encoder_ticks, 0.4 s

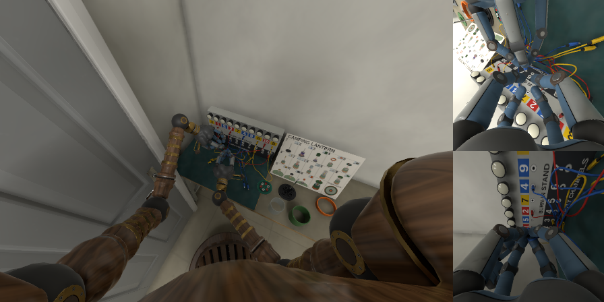R joints 0 -14 -28 95 -106 -47 -34, 636 -114 167, 95 -31 4, 25 66 -71, 5, tips 0 -15 178, 13 0 180, 0 10 179, -11 0 179. L joints 4 26 -23 87 52 -94 -43, 683 -83 214, -4 -69 -72, -31 69 -65, 21, tips 0 20 179, 22 1 179, 0 -21 179, -20 0 179. Torso joints 511. Base. Head -10 54. Camera 107 -13 945, 57 -11 -81, -18 -98 0
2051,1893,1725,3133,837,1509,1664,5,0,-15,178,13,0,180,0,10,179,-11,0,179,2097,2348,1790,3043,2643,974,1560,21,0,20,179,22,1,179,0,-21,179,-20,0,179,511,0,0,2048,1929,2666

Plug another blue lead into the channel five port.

2067,1941,1675,3080,921,1409,1632,0,0,0,170,-12,0,163,0,-12,164,14,0,163,2110,2359,1743,3135,2498,952,1567,17,0,19,179,20,0,179,0,-19,179,-18,0,179,511,0,0,2048,1929,2665
